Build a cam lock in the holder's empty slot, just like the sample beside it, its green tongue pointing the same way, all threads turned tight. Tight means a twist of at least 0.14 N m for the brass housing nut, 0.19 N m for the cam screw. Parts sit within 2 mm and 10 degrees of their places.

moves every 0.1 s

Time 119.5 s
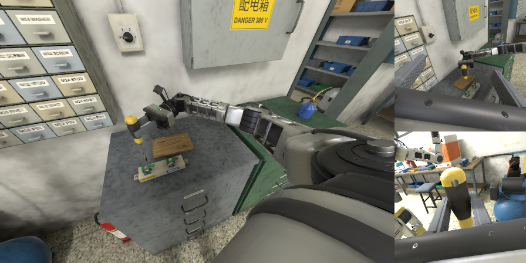C540 R449566327438506422422500562033e542559334 L407497250550507586579537451110e388562179 E463540

B500500438
B500500446
B500500458
B500500473
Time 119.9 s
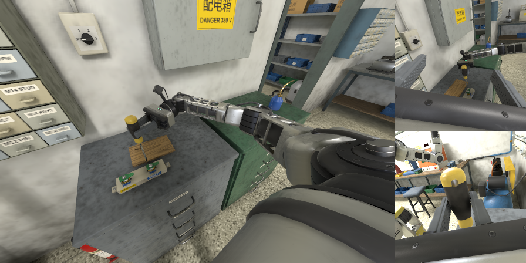C540 R449566327438506422422500562033e543559333 L407497250550507586579537451110e388562181 E463540

R499499499
L499500498
R499500499
hold
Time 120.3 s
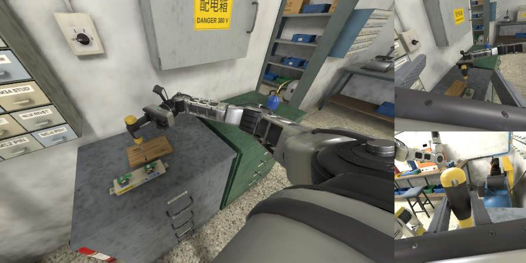C540 R448566326438506422422500562033e545559333 L407497249550507586579537451110e387562182 E463540

R500500500
hold
hold
R500507500
R500514500
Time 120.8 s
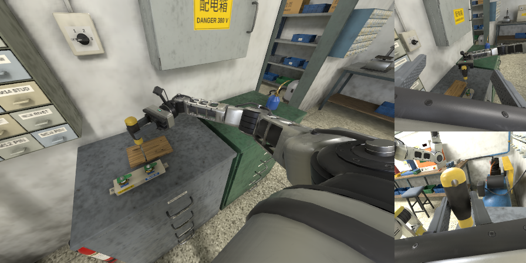C540 R448568326438506422422500562033e544560333 L407497250550507586579537451110e387562182 E463540

R500515500
R500512500
R500510500
R500508500
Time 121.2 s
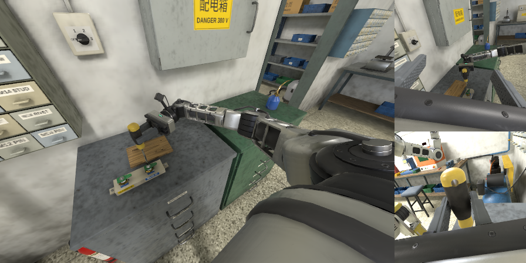C540 R448573326438506422422500562033e543562332 L407497250550507586579537451110e387562182 E463540

R500506500
R500506500
hold
hold
hold
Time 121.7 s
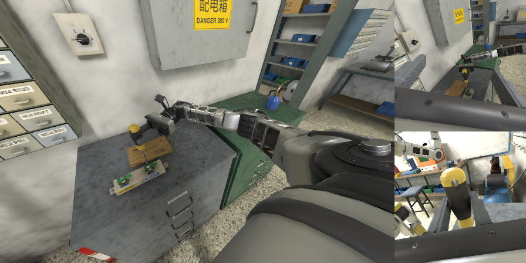C540 R448574326438505422421500562033e543563332 L407497250550507586579537451110e387562182 E463540

R499506501501507499500
R498506501501515499500
R499507502501518500500
R500507502501518499500
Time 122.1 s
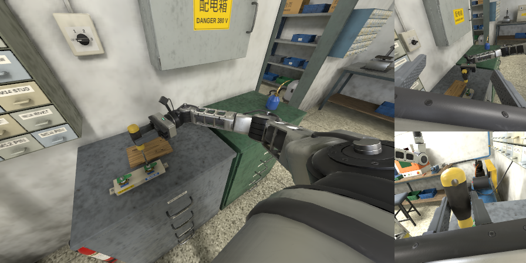C540 R447574327423504436436500577033e552564330 L407497250550507586579537451110e387562182 E463540

R499507503500518499500
R499506503500518499500
R500506502500518498500
R500506502500518498500
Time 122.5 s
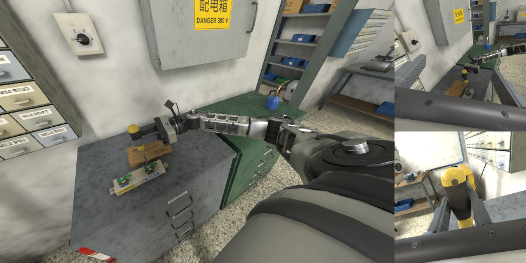C540 R447574327409505459458500591033e564565327 L407497250550507586579537451110e387562182 E463540

R500506502500518498500
R500506503500518498500
R500506503499518498500
R501506504499519499500
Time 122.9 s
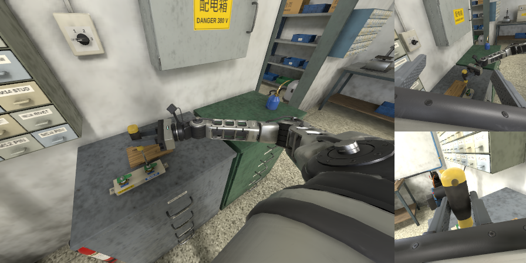C540 R447574328402505482482499598033e571565324 L407497250550507586579537451110e387562182 E463540

R501506503499520499500
R501506503499519498500
R501506503499515498500
R501506502499511499500
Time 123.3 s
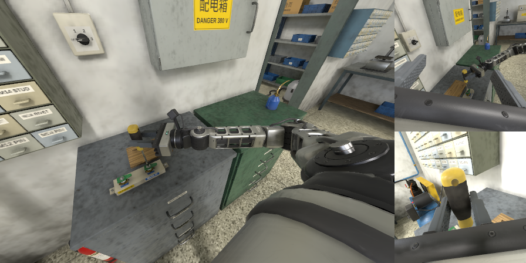C540 R447574329400505505505499600033e573566323 L407497250550507586579537451110e387562182 E463540

R501506502499507499500
hold
hold
hold
R501505500499497498500
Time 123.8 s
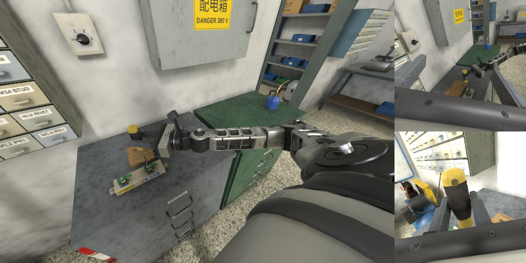C540 R447574329400504509509499600033e573566322 L407497250550507586579537451110e387562182 E463540

R501504500499493498500
R501504500499494499500
R501502500
R500499500
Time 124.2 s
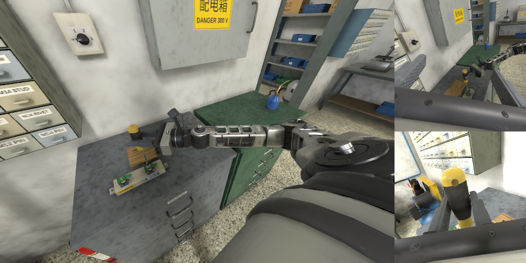C540 R447574329400505502502500600033e574566323 L407497250550507586579537451110e387562182 E463540

R500494500
R501487500
R501482500
R500483500
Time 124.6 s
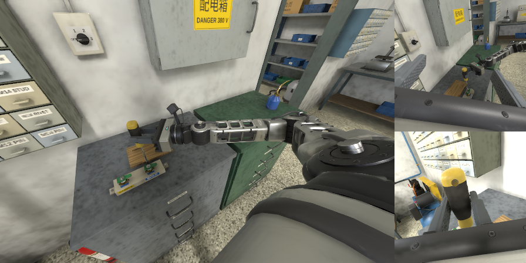C540 R447569329400506502502500600033e574560325 L407497250550507586579537451110e387562182 E463540

R500487500
R500493500
hold
hold
B500500501
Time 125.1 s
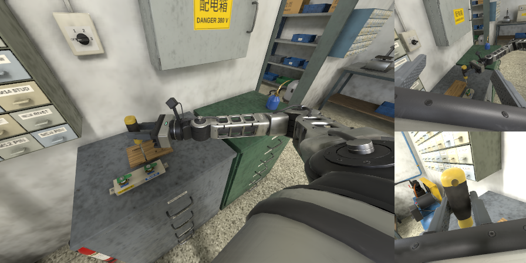C540 R447566329400506502502500600033e574557326 L407497250550507586579537451110e387562182 E463540

R500499500 B500500510
B500500525
R499500499 B500500541
L499500498 B500500554
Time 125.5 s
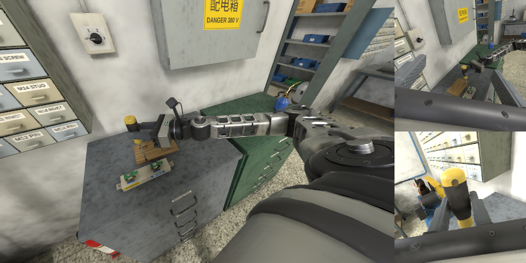C540 R447566328400506501501500600033e574557326 L407497250550507586579537451110e387562182 E463540

R499500500 B500500562
B500500565
B500500562
R500500499 B500500554
